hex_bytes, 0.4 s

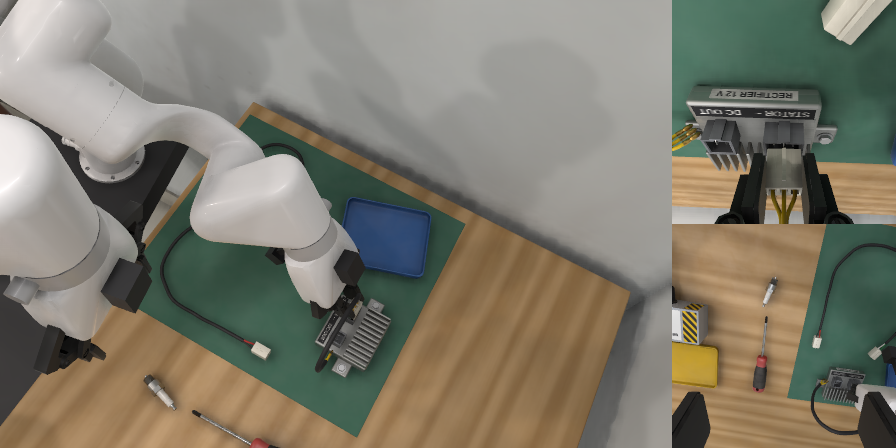R -187 592 187, 0 100 0, 33 0 94, 89. L 71 860 290, 39 89 -25, 48 4 88, 22. Camera 934, 6 90 43, 100 -7 0

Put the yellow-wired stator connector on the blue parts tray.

7FE8068008008008000007DF7F47C47C3803815FFA
